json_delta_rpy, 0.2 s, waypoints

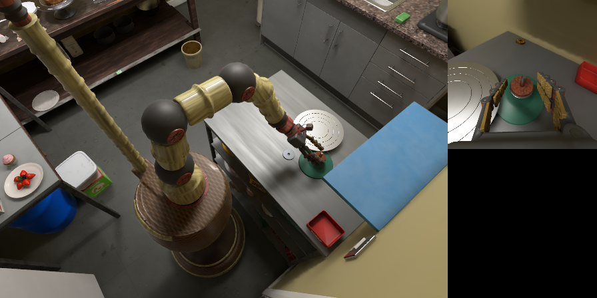R 556 -315 94, 23 -77 -59, -91 -39 16, 73. Base. Camera -89 -377 1146, 32 35 -88, 66 -75 -6

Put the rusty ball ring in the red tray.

{"arm": {"position": {"x": 0.3, "y": -0.6, "z": 0.3}, "rotation": {"roll": 0.2, "pitch": -0.4, "yaw": 0.0}, "grip": 0.34}, "base": {"forward": 0.0, "left": -0.1, "turn_left": 0.0}}
